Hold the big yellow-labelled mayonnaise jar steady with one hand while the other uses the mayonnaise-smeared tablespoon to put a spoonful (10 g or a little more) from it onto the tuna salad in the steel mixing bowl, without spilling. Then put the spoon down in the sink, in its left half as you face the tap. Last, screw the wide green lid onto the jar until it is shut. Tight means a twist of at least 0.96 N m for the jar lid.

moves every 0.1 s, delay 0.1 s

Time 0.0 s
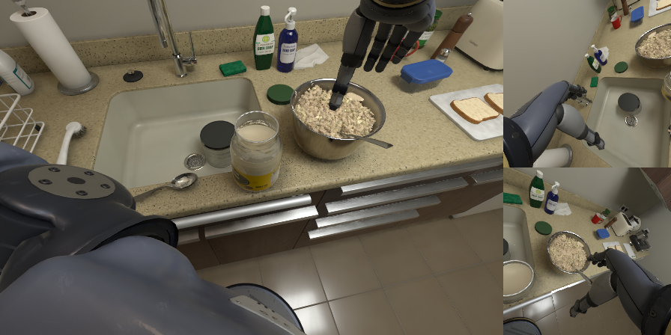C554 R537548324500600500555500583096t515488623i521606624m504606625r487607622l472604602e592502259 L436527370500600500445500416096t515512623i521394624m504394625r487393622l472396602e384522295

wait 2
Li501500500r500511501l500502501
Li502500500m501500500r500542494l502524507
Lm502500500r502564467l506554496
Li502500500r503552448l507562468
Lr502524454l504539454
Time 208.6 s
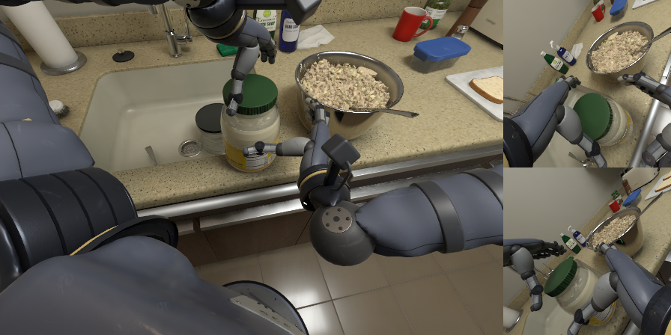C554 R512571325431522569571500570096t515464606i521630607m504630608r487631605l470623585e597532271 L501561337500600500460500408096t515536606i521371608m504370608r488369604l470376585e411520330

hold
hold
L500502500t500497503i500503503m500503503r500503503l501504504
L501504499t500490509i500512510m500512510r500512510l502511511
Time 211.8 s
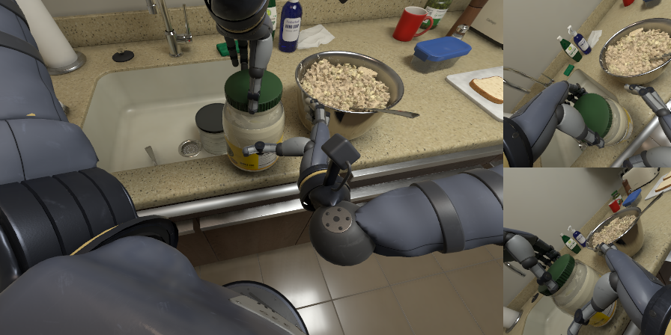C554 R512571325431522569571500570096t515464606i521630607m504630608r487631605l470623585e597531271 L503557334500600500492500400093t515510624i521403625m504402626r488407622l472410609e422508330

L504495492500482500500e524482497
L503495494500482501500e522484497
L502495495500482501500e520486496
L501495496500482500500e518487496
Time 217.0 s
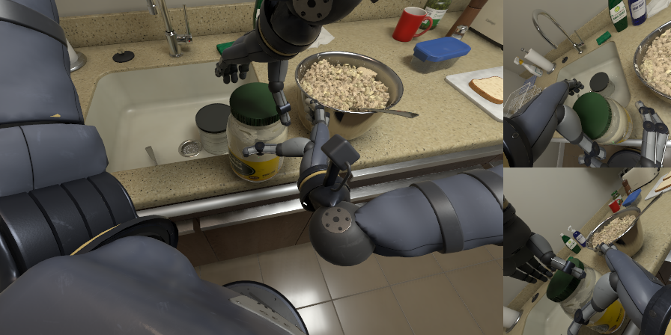C554 R512571325431522569571500570096t515464606i521630607m504630608r487631605l470623585e597532271 L504562331500600500554500416096t515524616i521382616m504382618r487382614l472385594e443495328

hold
hold
hold
hold
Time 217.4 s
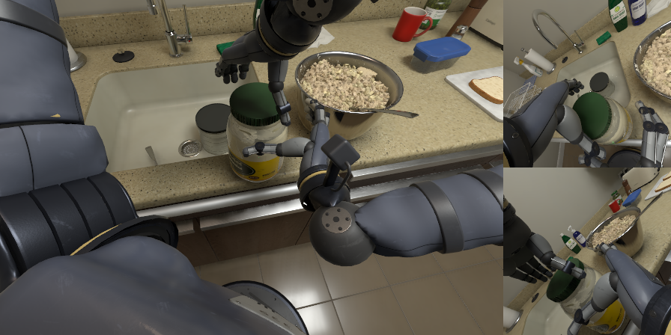C554 R512571325431522569571500570096t515464606i521630607m504630608r487631605l470623585e597532271 L504562331500600500554500416096t515524616i521382616m504382618r487382614l472385594e443495328

hold
hold
hold
hold
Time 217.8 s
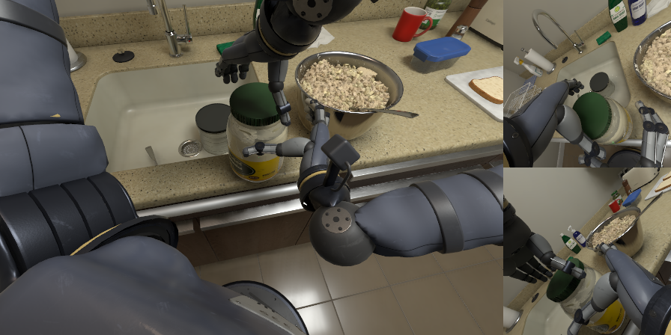C554 R512571325431522569571500570096t515464606i521630607m504630608r487631605l470623585e597532271 L504562331500600500554500416096t515524616i521382616m504382618r487382614l472385594e443495328

hold
hold
hold
hold
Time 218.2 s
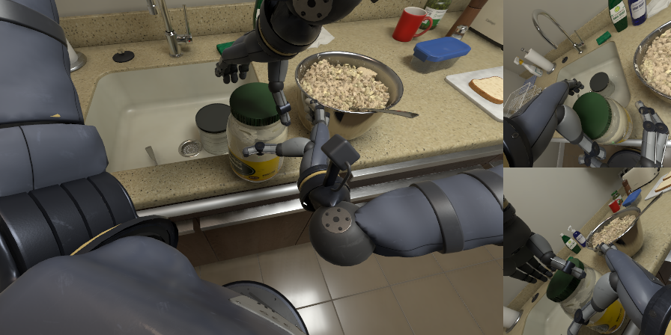C554 R512571325431522569571500570096t515464606i521630607m504630608r487631605l470623585e597532271 L504562331500600500554500416096t515524616i521382616m504382618r487382614l472385594e443495328

hold
hold
hold
hold
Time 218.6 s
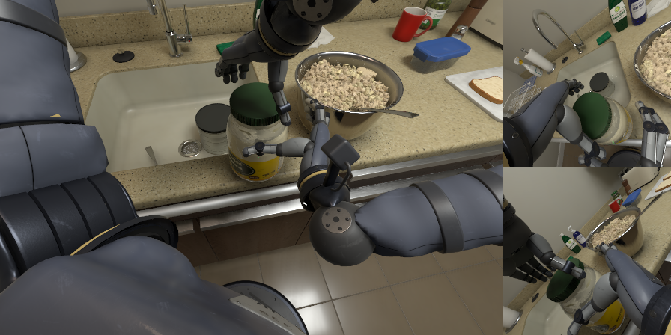C554 R512571325431522569571500570096t515464606i521630607m504630608r487631605l470623585e597532271 L504562331500600500554500416096t515524616i521382616m504382618r487382614l472385594e443495328

hold
hold
hold
hold
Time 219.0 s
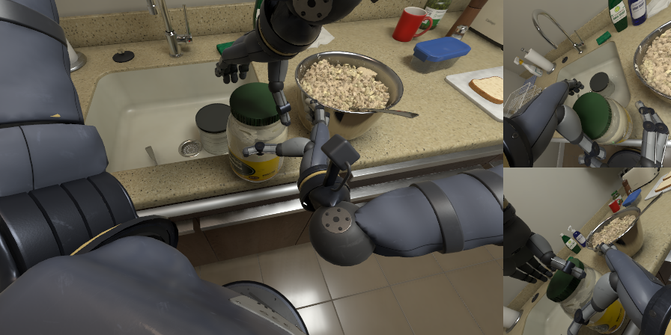C554 R512571325431522569571500570096t515464606i521630607m504630608r487631605l470623585e597532271 L504562331500600500554500416096t515524616i521382616m504382618r487382614l472385594e443495328

hold
hold
hold
hold
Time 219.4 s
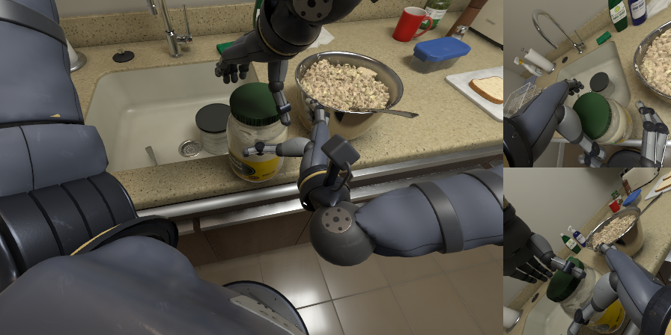C554 R512571325431522569571500570096t515464606i521630607m504630608r487631605l470623585e597532271 L504562331500600500554500416096t515524616i521382616m504382618r487382614l472385594e443495328

hold
hold
hold
hold
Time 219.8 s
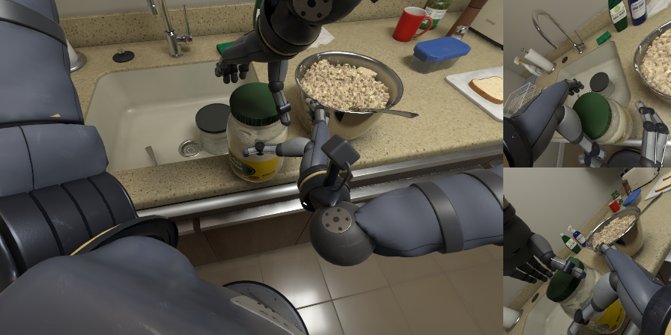C554 R512571325431522569571500570096t515464606i521630607m504630608r487631605l470623585e597532271 L504562331500600500554500416096t515524616i521382616m504382618r487382614l472385594e443495328

hold
hold
hold
hold
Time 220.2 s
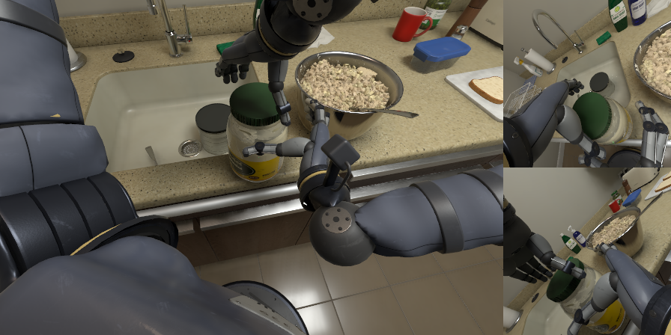C554 R512571325431522569571500570096t515464606i521630607m504630608r487631605l470623585e597532271 L504562331500600500554500416096t515524616i521382616m504382618r487382614l472385594e443495328

hold
hold
hold
L500501500500504500500
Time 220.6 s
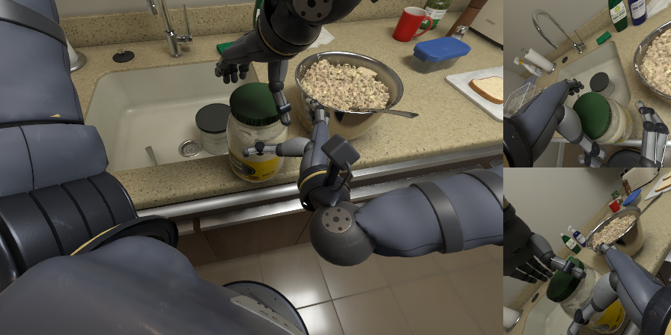C554 R512571325431522569571500570096t515464606i521630607m504630608r487631605l470623585e597532271 L504562331500600500554500416096t515524616i521382616m504382618r487382614l472385594e443495328

R499500500 L501503500500509500500
R498500501 L500503499500514500500
R497500503 L500501499500517500500
R496500504 L500500499500519499500
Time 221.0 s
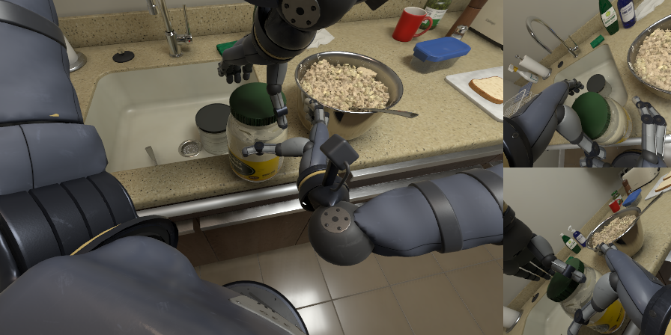C554 R511571325431522569571500570096t515464606i521630607m504630608r487631605l470623585e597532272 L505563331500600500543500410096t515524616i521382616m504382618r487382614l472385594e440496328

R495500504 L500500500500519500500
R494500505e492496504 L500500499500519500500e482508500
R493499505e489492505 L500500499500519500500
R493499505e489489504 L500500499500518500500
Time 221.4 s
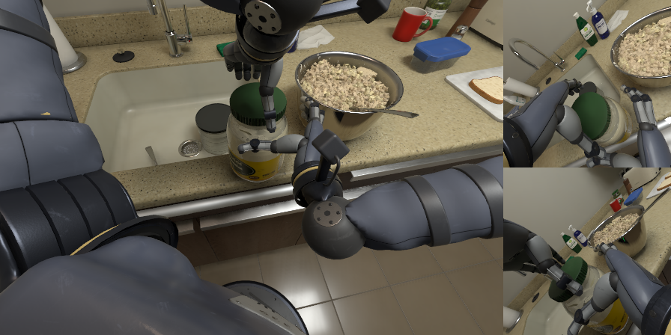C554 R509572327431522569571500570096t515464606i521630607m504630608r487631605l470623585e595531273 L505563331500600500516500401096t515524616i521382617m504382618r487382614l472385594e433500329

R493500505e489491504 L500501500500518500500t500499502i500503503m500504503r500503503l500504503
R494500505 L500501500500515499500t500489507i500511507m500512507r500511507l500511508
R495500505t500503504i500496504m500496504r500495504l501496505 L500500500500512499500i500512507m500512507r500512507l500511508
R496500503t500504505i500495505m500495505r500494505l502495506 L501500500500507500500t500489505i500514506m500513504r500513504l501510507
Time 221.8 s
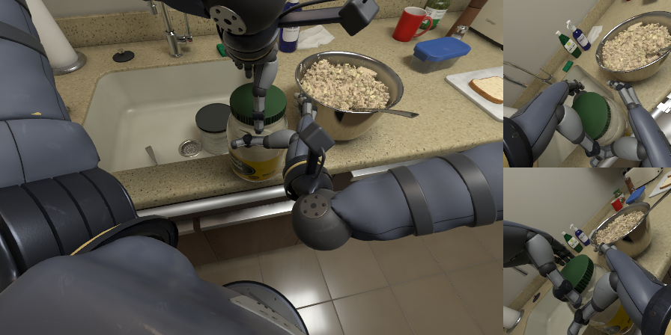C554 R506571330432522569571500570096t515464606i521630607m504630608r487631605l470623585e590528275 L505563331500600500490500400096t515522618i521385619m504386621r487385617l472389597e426505330

R498500502t500504504r500494505 Lt500488503i500512503m500512501r500513501l501508505
R499500501t500504503i500494504m500494504r500495504 Lt500487502i500509501m500512500r500512500l501507504
Rt500504503i500495504m500495504r500496503 Lt500502499i500506500m500506500r500506500l500504502
Lt500496501i499504501m500503500r500503500l500504502
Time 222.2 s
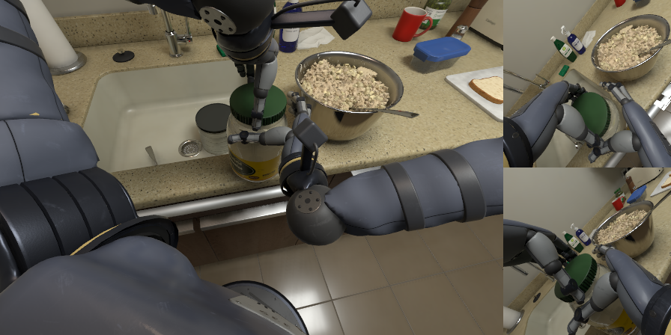C554 R505571331431522569571500570096t515468611i521625612m504625613r487624610l472618591e589528276 L505563331500600500484500401095t515510623i521400625m504399625r488402621l472401605e424507330

Rt500503501 L500499499t500479504i499512503m501507501r500504501l500502501
Rt500503501i500497501m500498500r500494504l500495505 Lt501460503i499519503m501510501r500506501
Rt500501501i500496503m500496503r500497502l500497503 Lt501458502i499521502m501512501r500507501
Rt500506504i500488508m500488508r500489507l500490508 Lt501455502i499526500m500517500r500506501l500502501
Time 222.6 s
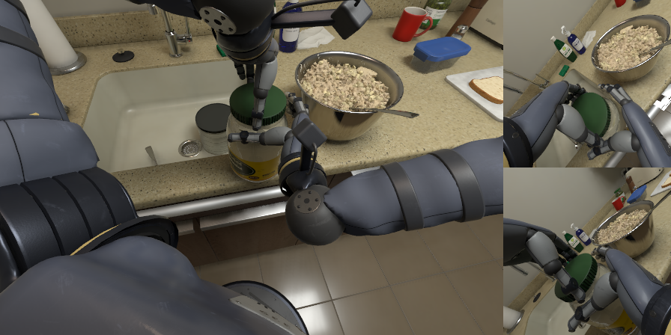C554 R505571331431522569571500570096t515472613i521620615m504621616r487621613l472617592e589528276 L505563331500600500484500401093t515509623i521402626m504400625r487404622l472404607e424507330

Rt500508505r500489507l500489508 Li499527500l500504502
Rt500509505i500487507m500487506r500489506l500489508 Li499526500
Rt500508505i500485504m500487503r500488503l501491506 Lr501506500
Rt500507504m500488501r500500499l501492504
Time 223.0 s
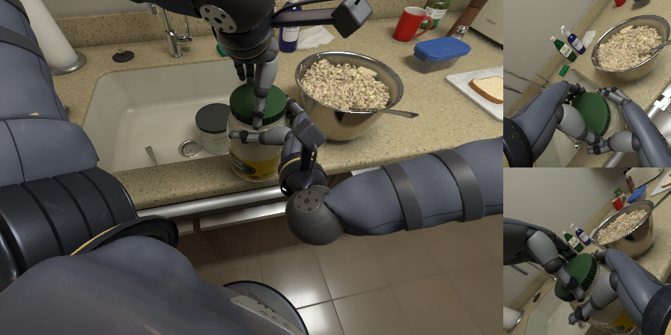C554 R505571331432522569571500570096t515480619i521609623m504609624r487610620l472605601e589528275 L505563331500600500484500401093t516509624i521402625m503400625r487404622l472408608e424507330

Rt500507503m500502500r500502499l500502499
Rt500509503i500497501m500497501r500496501
Rt500524504i499489502m500491501r500500501l500503498
Rt501537503i499478502m500483501r500497501l500499501
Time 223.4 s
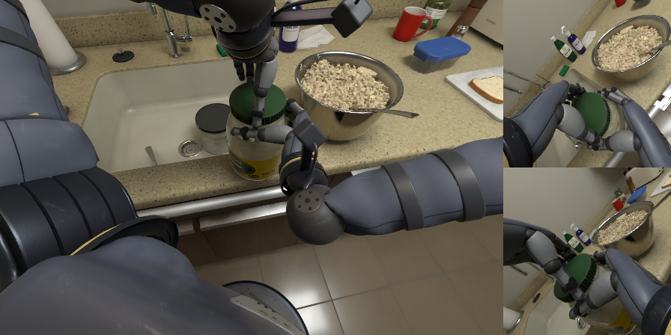C554 R505571331432522569571500570096t515486622i521599625m504607625r488609620l472604602e589528275 L505563331500600500484500401093t515509624i521402625m503400625r487403621l472408608e424507330

Rt501540502i499476502m500482501r500495501
Rt501540503i499473500m500478500r500493502l500501500
Rt500540504i499473500r500494502l501500500
Rr500495501l500499500
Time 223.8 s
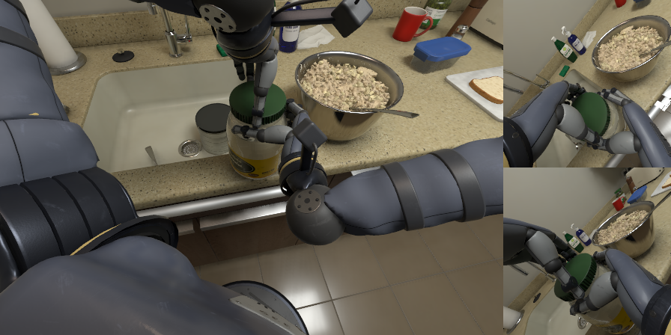C554 R505571331431522569571500570096t515490623i522597626m504605625r488609620l472604602e589528275 L505563331500600500484500401093t515508624i521402625m503400625r487403621l472408608e424507330

Ri498476500m500481500r500496501l500498501
Rt500542503i498475500m500480500r500495501l499498501
Rt500543503i498474500r501490503l500497502
Lt502457502m502518500r501508501
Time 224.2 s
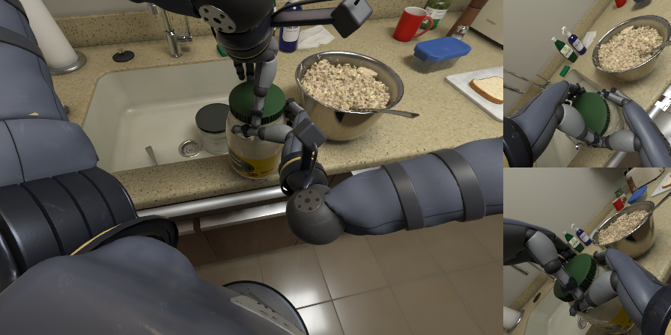C554 R505571331431522569571499570096t516489624i522596626m505604625r488607620l472602604e589528275 L505562331500600501484501401093t514508624i521402625m503400625r487403621l472408608e424506330

hold
Rt498543503r500493502l500499500
R501501499
R501502499t497543503l501501500
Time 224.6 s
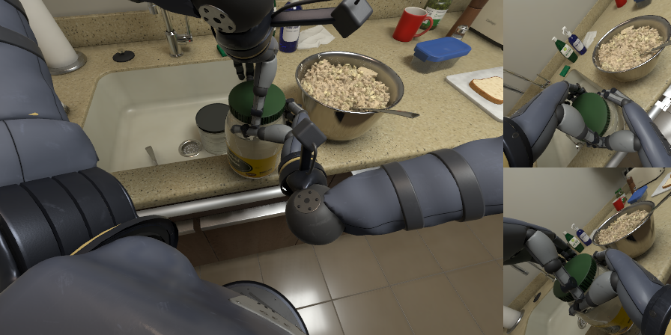C554 R505571331431522569571499570095t517489624i522596626m505603625r488606621l472601604e589528275 L505562331500600501484501401093t514509624i521402625m503400625r487403621l472408608e424506330

R502503499t496543503l501505497
R502504499
Rt495542503r501494501l499502499
R502504499 Lt504457502
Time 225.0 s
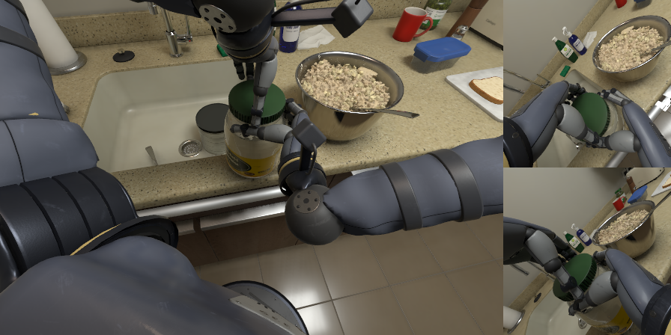C554 R505571331431522569571500570096t518489624i522596626m505603625r488606622l473605602e589528276 L505562331500600501484501401093t513509624i521402625m503400625r487403621l472408608e424506330

Rt493542503l499500500
hold
Rt491542503r501494501
hold
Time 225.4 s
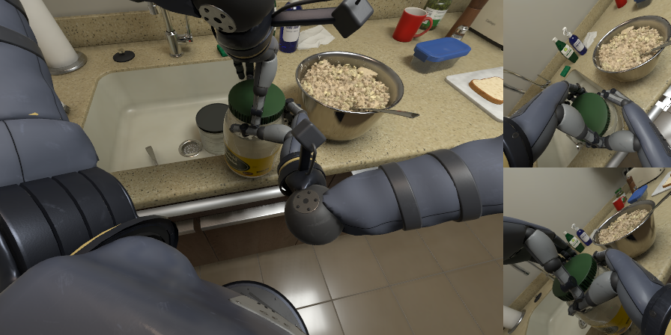C554 R505571331431522569571500570096t518489624i522596626m505603625r488606621l472605602e589528276 L505562331500600501484501401093t514509624i521402625m503400625r487403621l472408608e424506330

hold
hold
Rt489542503 L502504499498504500500
L502504499498508500500t505457502m501517500r500508501
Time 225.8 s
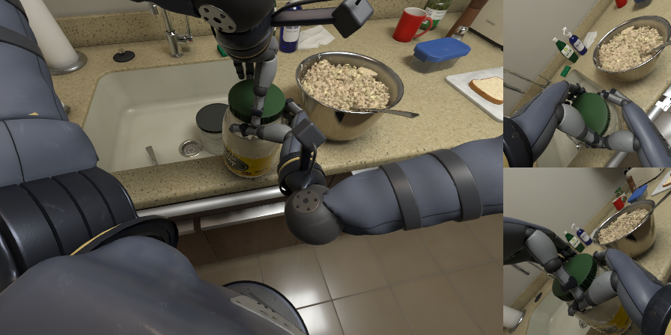C554 R505571331431521569571500570096t519488623i522595626m505602625r488605621l472605601e589529276 L505562331500600502484501401093t514509624i521403625m503400625r487403621l472408608e424506330

Rt498546503i498476500m499483500r500494501 L502504499498510499500
L503504499498511499500
L503505499498512500500t497457502
L503505498499512500500t494457502i500526501
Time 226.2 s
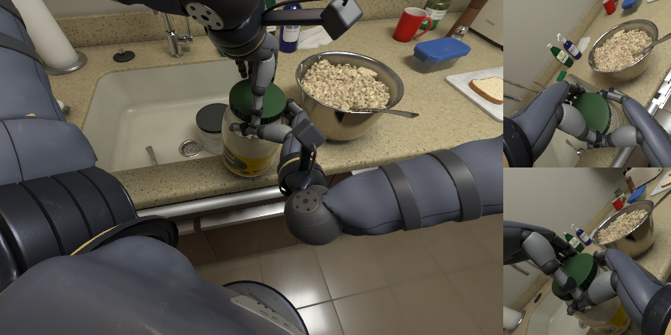C554 R505571331432521570572500570095t522489624i522596626m504602625r488604621l472605601e589529276 L505562331500600501473501404092t521509624i520402625m502401625r486405621l472408608e420510330

L502505497499512500500t490457502
L501505497499512500500t487457501m504516500
Rt494545502r500494501 L501505498498511500500t484457501i502528501r502506500
L501505498498509500500t481457501
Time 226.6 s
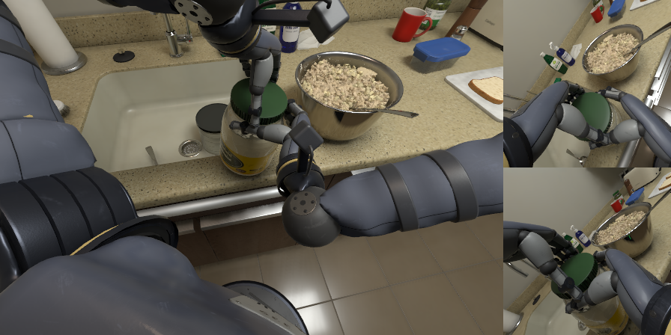C554 R505571331433521571573499569095t525490624i522596625m504602625r487604621l472605601e588529277 L505562331500600501461501408092t526508624i518402625m500401624r486406622l472408608e417513330

L502505498499508500500t478458500m506516500
L502505497499508500500t476457500i503528501
Rt491542502i499476500m500484500 L501506497499509500500t475457500r503506501
Rt491540502i499477500 L501506498499509499500t475457499i503528501m506517501e490508498
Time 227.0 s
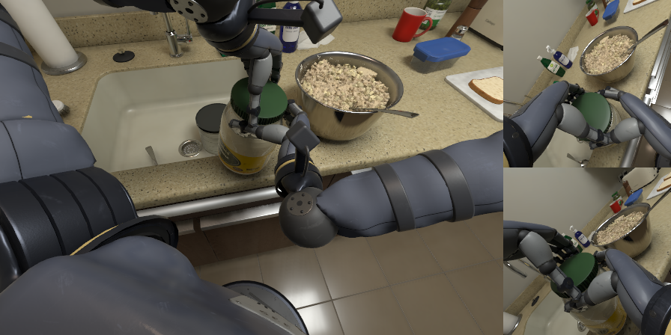C554 R505571331434522572574499568094t527491624i521596625m504602625r487603622l472605601e587529277 L505562331500600501456501410092t525509624i519402625m501401624r486406621l472408608e416514330

Rt490538502m501485500 L501506498499509500500
Rt490537503i499478501 L500506498499509500500
Rt490534503i499480501m501486500l500501500 L501506498498510500500
Rt489532503i499481501 L501506498498510500500t478457499i502527501r502507501
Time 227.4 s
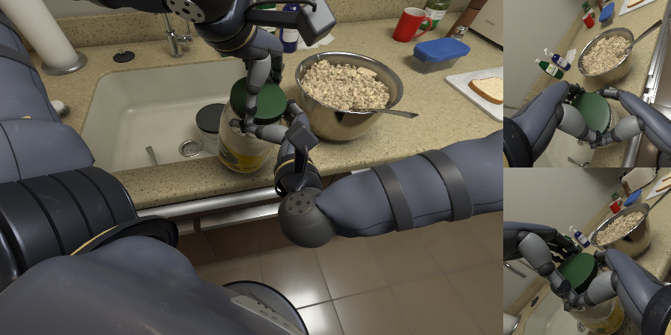C554 R505571331435522572574499567092t528492624i522596625m504601625r487602622l472605601e587529277 L505562331500600501452501412093t520509624i520402625m502400624r487405621l472408608e415515330

R501505502499495500500t489530503i499482501m500488500 L501506498498509500500
Rt489525503i499485501m500489501l500499501 L501505496498509499500
Rt489518503i499488501m500491501r500499500 L501505495498511500500t497459501m504520500r501510501
Rt489516503i499489501m500492501 L501505496498514500500t498459502i501526501
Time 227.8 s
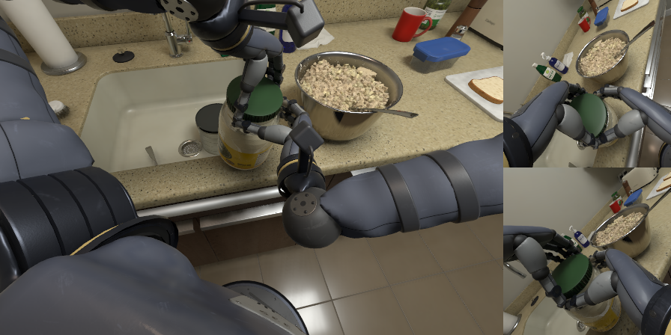C554 R506571331434522572573499568088t527493625i522594625m504599624r487599622l472606601e588528276 L504562331500600502447501415093t505508623i521402625m503398624r488401621l472408608e412517329

Rt490518503l500498501 L501505496498515500500t500459502
Rt490517503 L501505496497514500500t501459502
Rt491512502i499492501m500494501 L501505496497512500500t511455503i499525500m501518500r500507501
Rt492506501i499495501m500496501l500499501 L502505495498510500500
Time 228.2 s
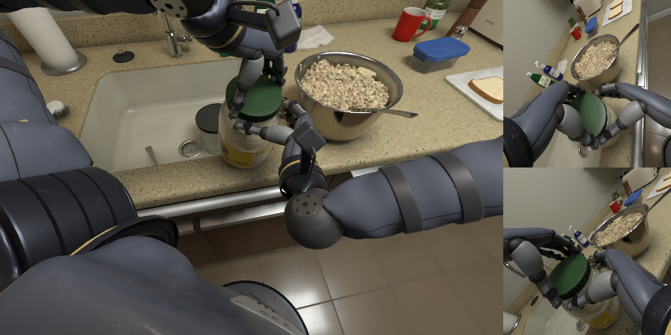C554 R506571330434522571573499568087t524494625i522593625m504598624r487599622l472602604e589528276 L504562331500600502436502423093t504509623i521403625m503399624r487401621l472408608e409521329

Rl500498501 L502505495498508500500
Rl500499501 L502505496498507500500t505455502
Rl499501500 L502505497498506500500
L502505497498506500500t501455502m504516501r502506501
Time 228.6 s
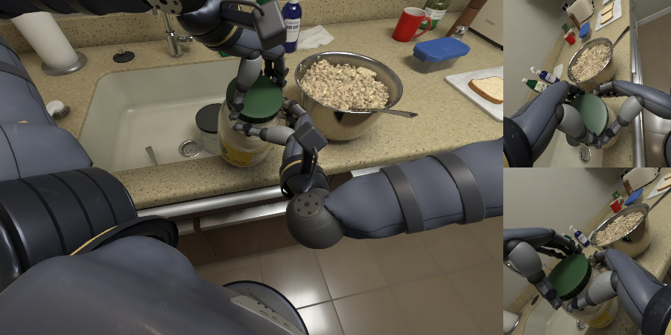C554 R506572330433522571573499569090t523492624i521594625m504598624r487599622l473600605e589528276 L504562331500600502430502429093t510510623i519403625m501400624r486402621l472408608e407523329

Rl500499500 Lt499455502
Rl500501499
Rl500505497 Lt497455502i502525501
hold
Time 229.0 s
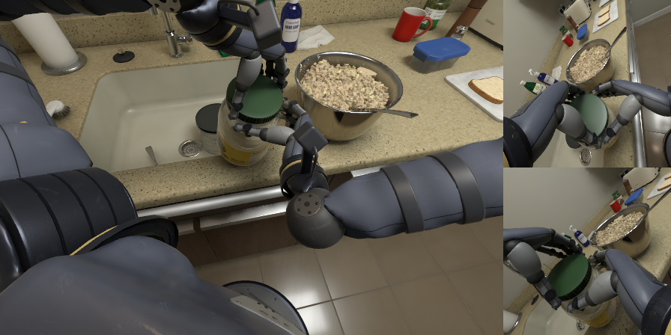C554 R506572330433522571573499569090t521492624i521595625m504598624r487599622l472599605e589528276 L504562331500600502428501431093t509510623i519403625m501400624r487402621l472408608e407524329

Rl500505497 Lt498455502
L501505497
hold
hold
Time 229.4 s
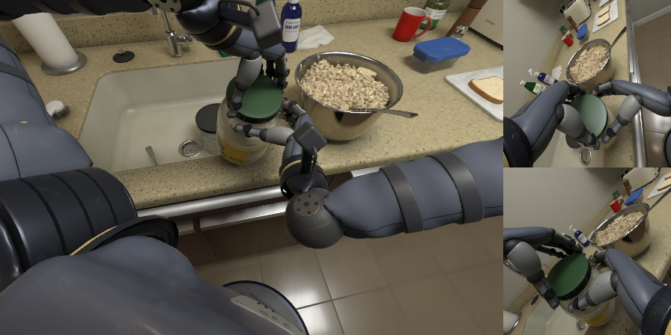C554 R506572330433522571573499569089t520492625i521595625m504598624r487599622l472606601e589528276 L504562331500600502428501431093t506510623i520404625m501400624r487402621l472408608e407524329

R497502501t496507501r500501500l500501500
R500502498t496497499i500505498m500505499r500509497l499506496 L501504497498503500500
R503501496t497482492i500519492m500517494r500521490l498513489 L501502497
R505500494t500472485i500530486m500527487r501524487l498516485 L501498497
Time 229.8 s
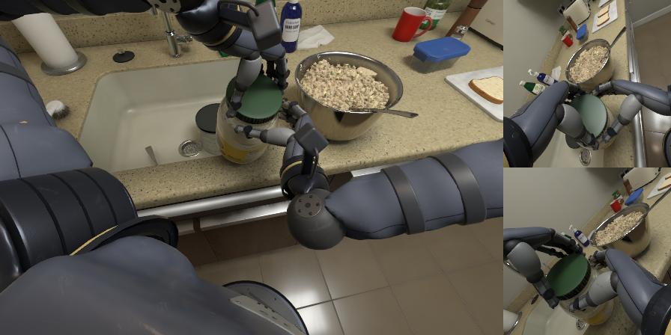C554 R506572330433523571572499569089t518493625i521595625m504598624r487601622l472608600e589528276 L504562331500600502427501431092t504509622i522404626m502399624r488401621l472408608e407524329

R508498491t499475483r501523486 L501494498t505455502i499523500m502517500r499507501
R510497489t498486488i500518489m500514492l499507492 L501491498t507455503i498523500
R510497489m500509494r500507495 L501487498498501499500
R509497489t499498498i500505496 L502484497498500498500t508455502
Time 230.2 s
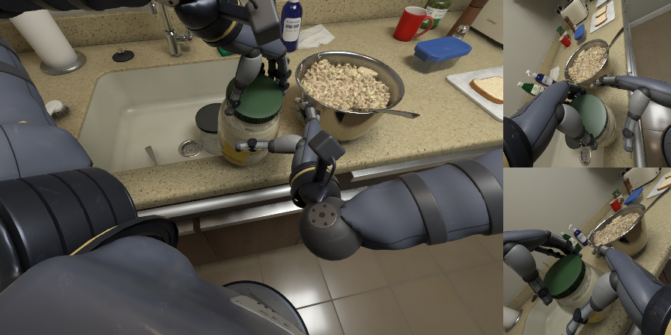C554 R509572326432523569571500570096t516465608i521625611m504625612r488629606l470624585e593527272 L504561330499600500426499433092t502509622i523404626m504399624r488401621l472408608e407523328

R508498491 L501484498498500497500
R506499493 L500487499497500497500
L499486500496500497500t499456501i497526500
L499488499496500497500
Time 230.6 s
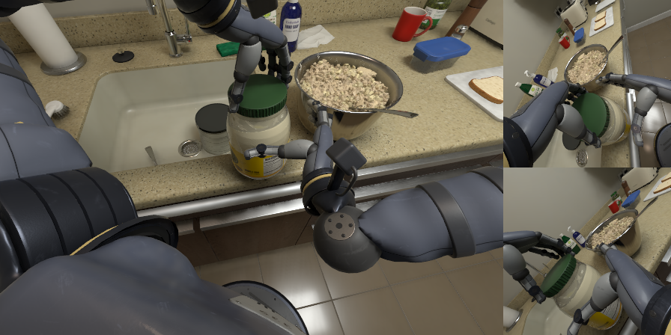C554 R513571323432523569571500570096t515463607i521630607m504631608r488631605l469625583e596526270 L505557329503600495426499433092t509508624i523403625m504399625r487402621l472408608e406524328

L500491498496500497500
L500495497496500497500e495503497
L500495498497500497500e495503497
Le497501498
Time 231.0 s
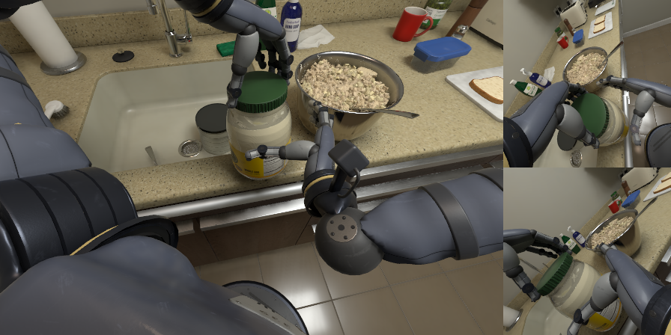C554 R513571323431523569571500570096t515463606i521630607m504631608r488631605l469625583e596526270 L505556329507599488426498433092t506508623i523403625m504399625r487401621l472408608e404526327

R500500499 Lt503456502r501507501
L500495499500500500500
hold
hold
